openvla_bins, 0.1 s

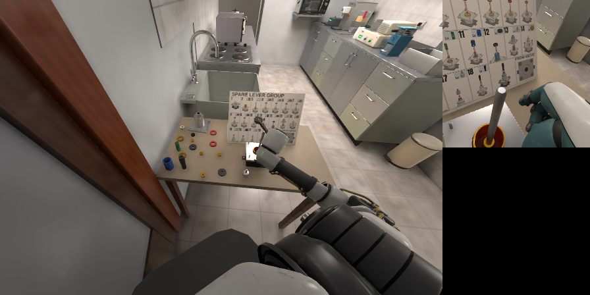R 219 -4 729, -23 39 89, 82 -42 40, 71, tips 15 -12 123, 15 104 124, 6 44 74, -10 40 66, -21 39 60. Base. Head -29 46. Camera 672, 2 -67 -75

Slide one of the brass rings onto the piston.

126 120 121 128 127 127 169 128 134 128 128 123 128 128 128 128 128 128 128 128 128 128 128 128 128 128 128
